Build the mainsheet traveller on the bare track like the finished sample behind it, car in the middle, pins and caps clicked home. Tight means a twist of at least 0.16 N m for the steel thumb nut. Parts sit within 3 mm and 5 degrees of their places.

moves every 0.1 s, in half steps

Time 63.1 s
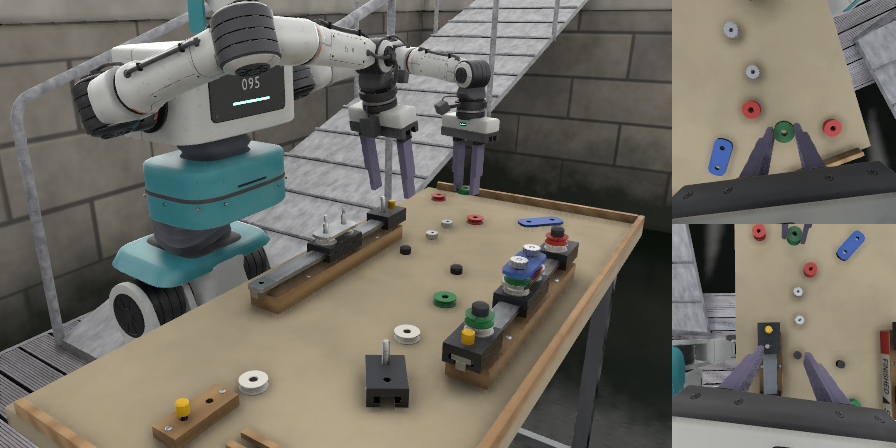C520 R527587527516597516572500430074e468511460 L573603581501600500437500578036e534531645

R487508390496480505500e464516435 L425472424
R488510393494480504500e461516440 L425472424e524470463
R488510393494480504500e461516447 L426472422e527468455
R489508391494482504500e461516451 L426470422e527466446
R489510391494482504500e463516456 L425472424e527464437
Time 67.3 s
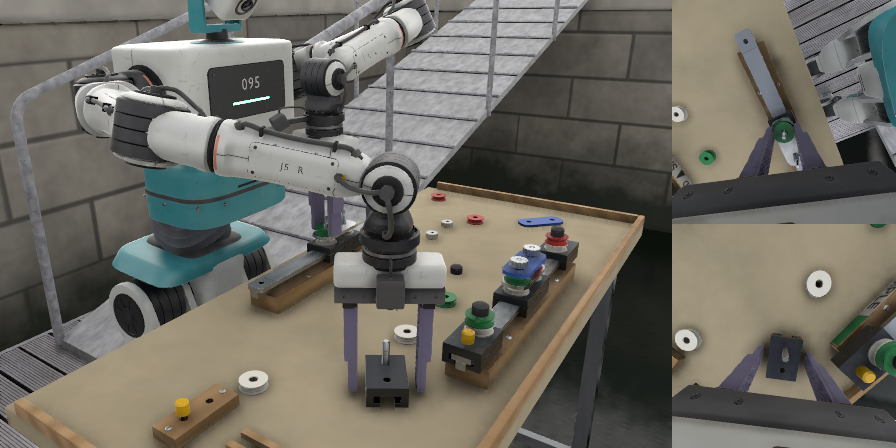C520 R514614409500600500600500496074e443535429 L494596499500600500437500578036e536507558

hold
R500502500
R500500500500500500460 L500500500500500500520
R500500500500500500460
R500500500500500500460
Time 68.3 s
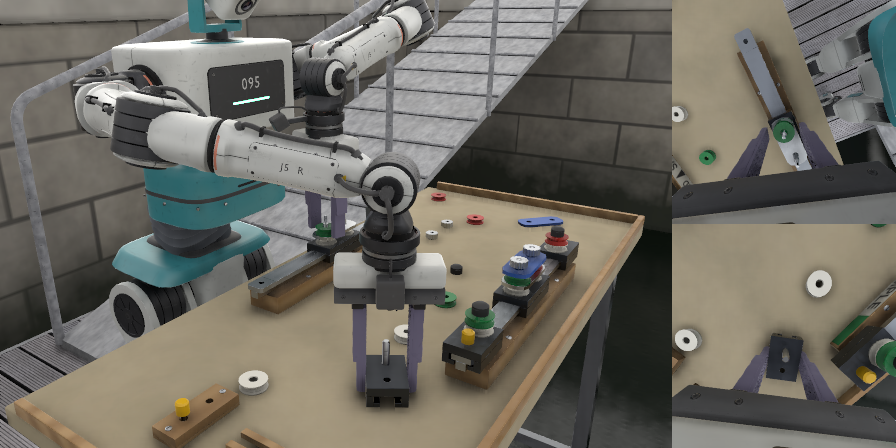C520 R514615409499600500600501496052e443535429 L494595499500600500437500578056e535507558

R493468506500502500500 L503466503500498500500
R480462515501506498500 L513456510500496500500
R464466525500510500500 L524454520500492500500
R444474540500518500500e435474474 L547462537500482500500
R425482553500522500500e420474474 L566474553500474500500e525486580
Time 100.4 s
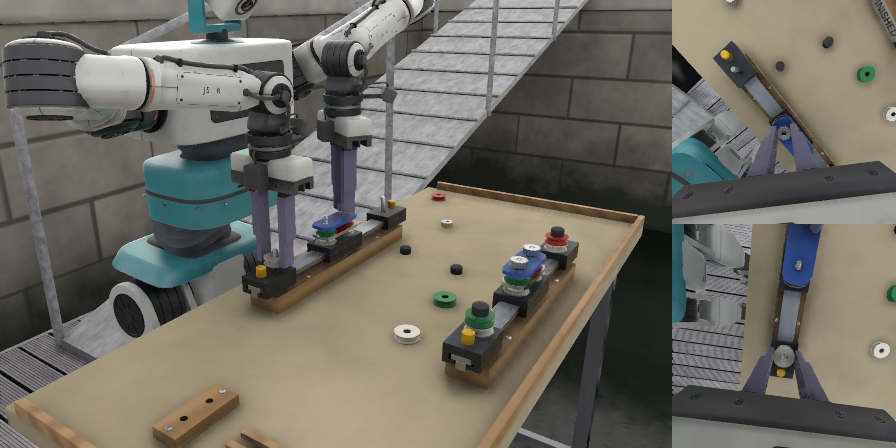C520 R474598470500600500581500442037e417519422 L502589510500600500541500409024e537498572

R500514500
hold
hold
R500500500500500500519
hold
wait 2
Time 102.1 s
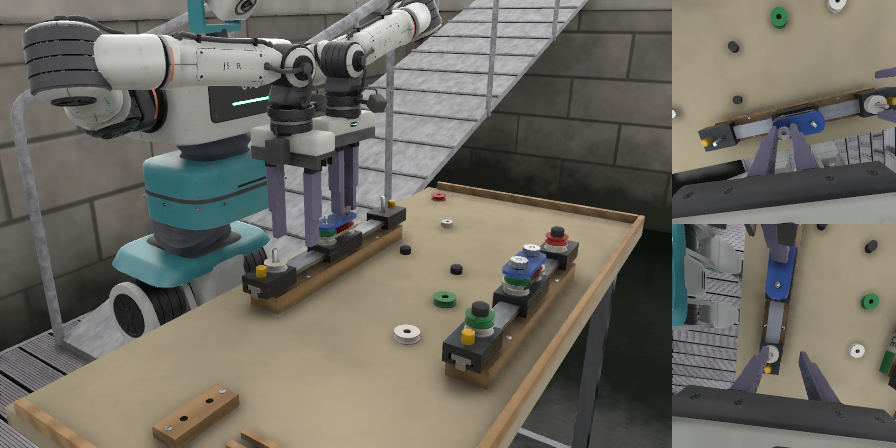C520 R485588470500600500581500442056e425514425 L502590510500600500428500431024e542507572

R599524495 L500502500500618500500
R603534497 L500502500500618500500e508524497
R605538498 L500502500500618500500
R605538498 L500502500500618500500
R604538495 L500502500500618500500e506522496
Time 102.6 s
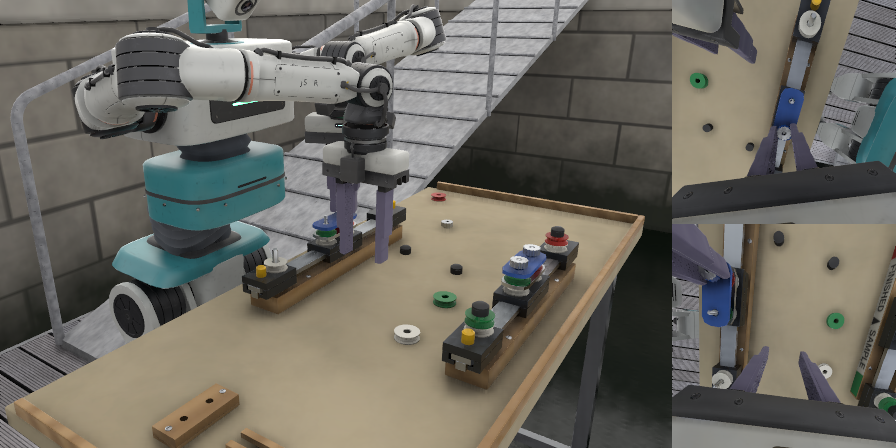C520 R512596469499600500581501442056e447519434 L502590510500600500406500534024e545514571

R604538495 L500502500500616500500
R603538497 L500502500500616500500
R594534497e568530562 L500502500500618500500e505520498
R583528497 L500502500500618500500
R559520496 L500502500500618500500e506520501
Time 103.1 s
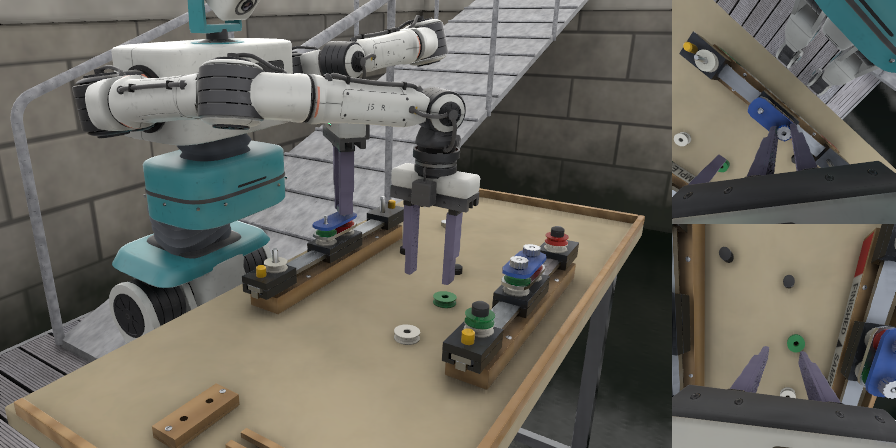C520 R538605468499600501581501442056e466528450 L502590510500600500487500599024e546520571

R537516497 L500502500500618500500
R517508497 L500502500500618500500e504518500
L500502500500618500500
L500502500500616500500e503514499
R501500498 L500502500500616500500
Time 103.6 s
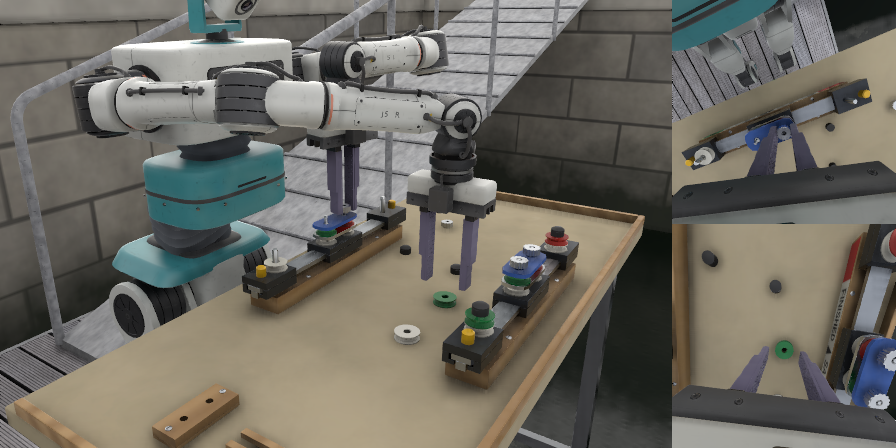C520 R543607468500600500581500442056e470531454 L502590510500600500583500556024e547524570

L500502500500618500500
L500502500500614500500e504514502
L500502500500590500500
L500502500500562500500
L500502500500534500500
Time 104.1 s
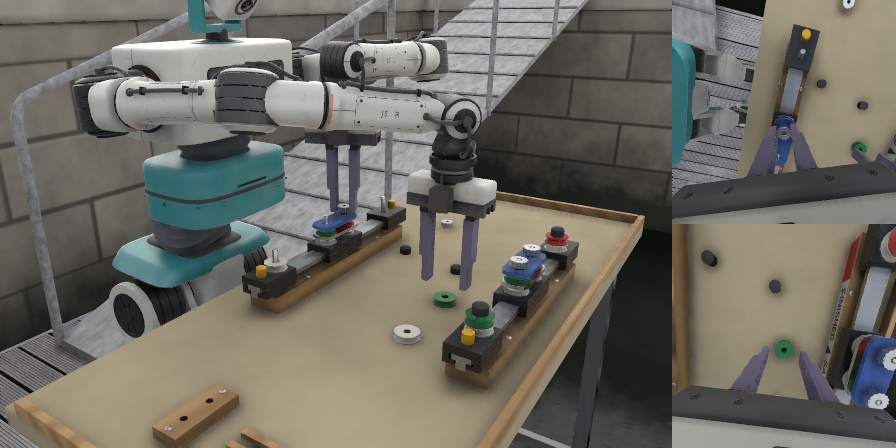C520 R543607468500600500581500442056e470531454 L502590510500600500596500471024e547528570

hold
hold
L500502500500500500510
hold
hold
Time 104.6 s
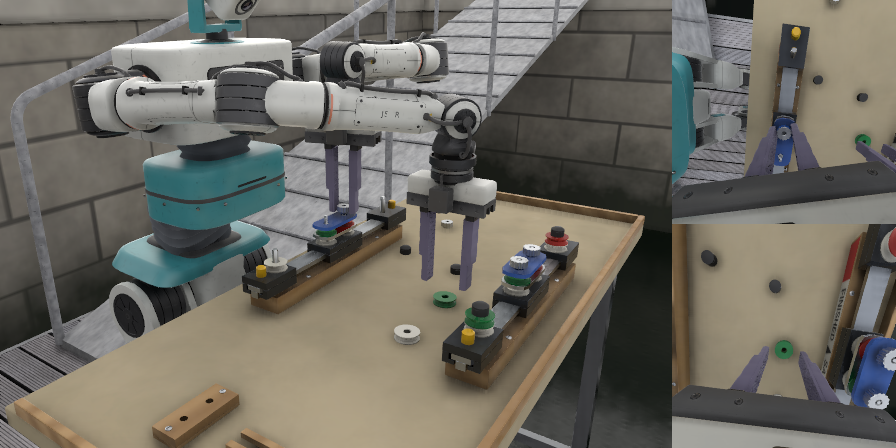C520 R543607468500600500581500442056e470531454 L502590510500600500594500465034e547528570

L500502500500498500500
R500504500 L500500500500490500500
R500526500 L500500500500450500500
R500548500 L501500498500408500500e497482501
R500544500 L501500498500386500500
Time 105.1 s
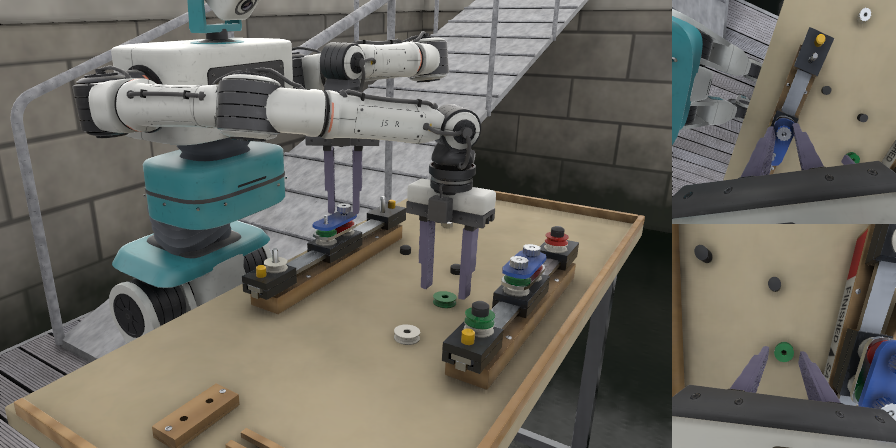C520 R543612468500600500581500442056e470534455 L502590510500600500600500501034e547526570

R500524500 L500498500500382500500
R500510500 L499498502500382500500
L500500500500382500500e498482504
L500500500500382500500
L500500500500382500500
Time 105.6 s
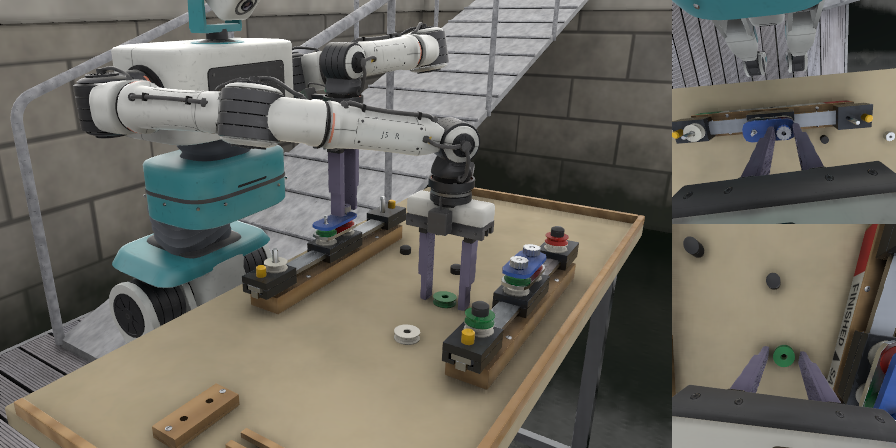C520 R543615468500600500581500442056e470536455 L502590510500600500544500590034e547522570

L500500500500384500500e497480503
L500500500500384500500
L500500500500382500500
L500500500500382500500e495478502
L500500500500382500500
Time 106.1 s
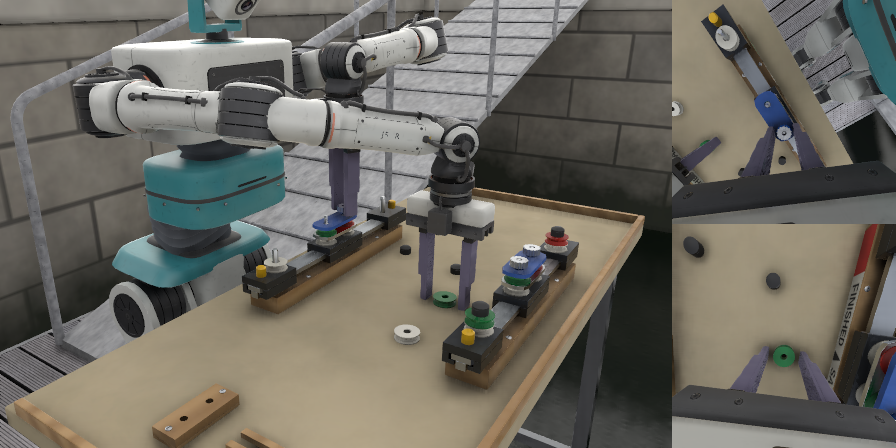C520 R543615468500600500581500442056e470535455 L503590510500600500440500580034e546517571

L500500500500382500500
L500500500500382500500e491476500
L500500500500382500500
L500498500500382500500
L500500500500384500500e492474503
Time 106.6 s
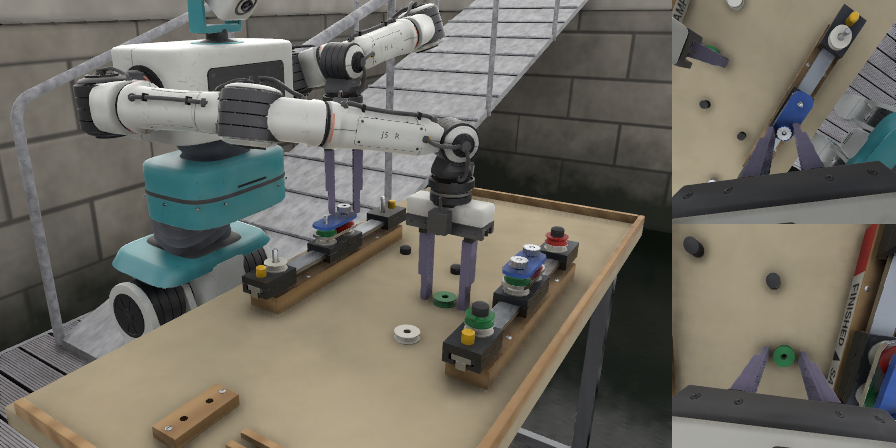C520 R543615468500600500581500442056e470536455 L502590510500600500402500482034e544511572

L500500500500384500500
L498500499499382502500e488472501
L500500500499382502500
L500500500500382500500
L500500500500382500500e483468499
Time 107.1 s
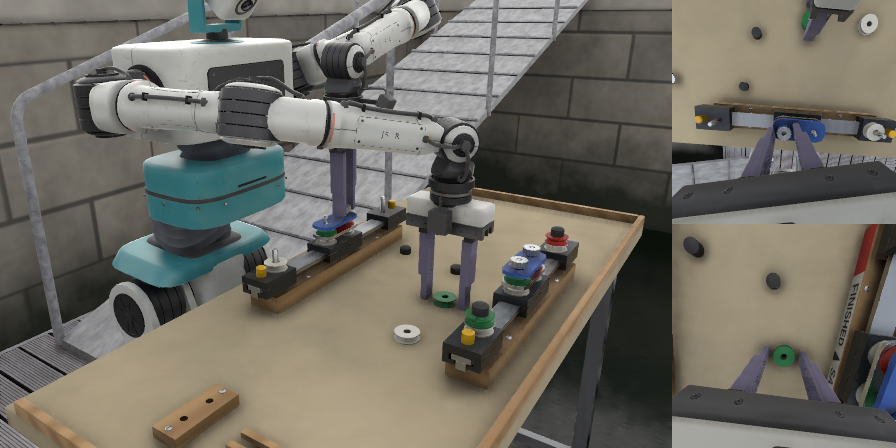C520 R543615468500600500581500442056e470535455 L502590510500600500472500404034e541504572

L500500500500386500500
L500498500500410500500
L500500500500438500500
L500500500500468500500
hold
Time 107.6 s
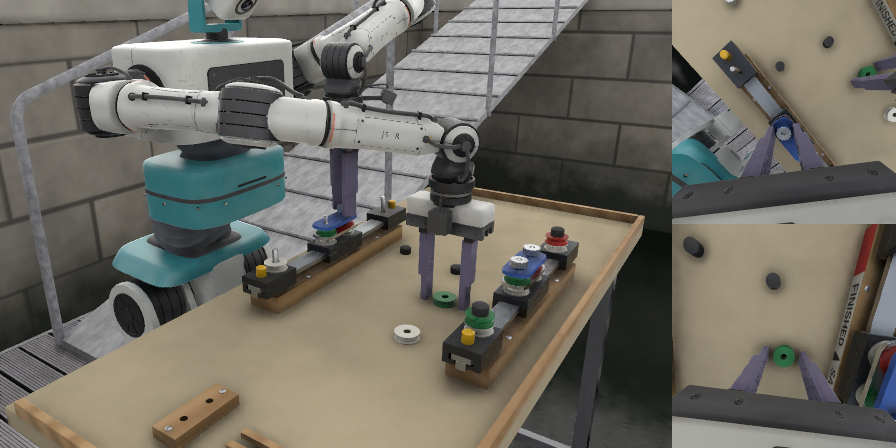C520 R543616468500600500581500442056e470535455 L502590510500600500542500409034e537499571

hold
R500500500500500500460 L500500500500500500466
R500500500500500500460
R500500500500500500460
hold
R500500500500500500460
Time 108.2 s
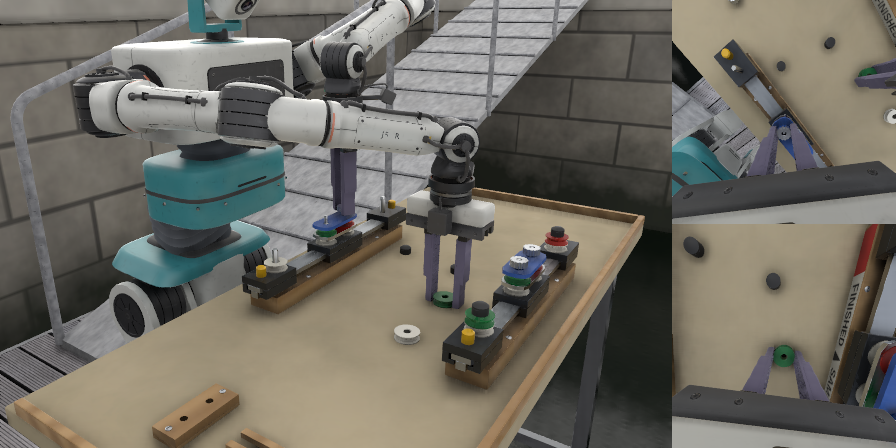C520 R543615468500600500581500442036e470535455 L502590510500600500543500410024e537498571

R500500500500500500490
R500496500500500500490 L500500500500508500500
R496482500500500500490 L500500500500550500500e505510503
R489466499500502500500 L500500500499594502500
R469456501500508500500 L500500500500612500500
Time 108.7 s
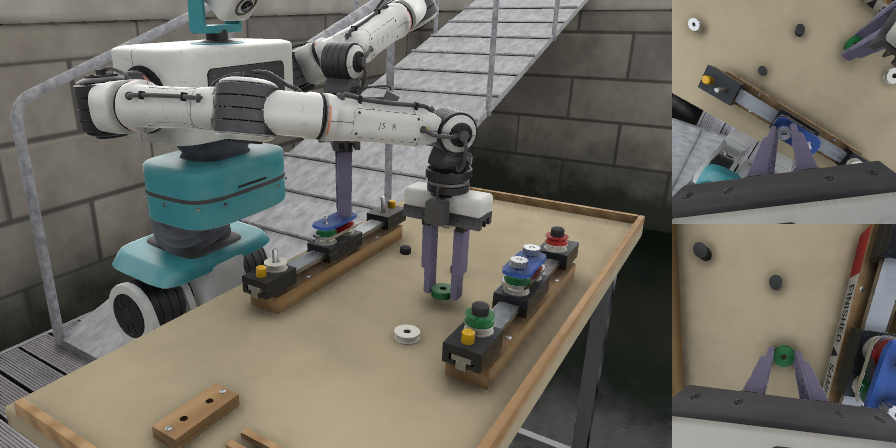C520 R542612468500600500581500441036e469533453 L502590510500600500508500400024e539501572

R446454503499512502500e461456456 L500500500500616500500e515528500
R421456505499518502500e445450444 L500500500500618500500
R403462506501522503500e432456438 L500500500500618500500
R396464505502524501500e428458442 L500500500500618500500
R394464506503524503500 L500500500500618500500
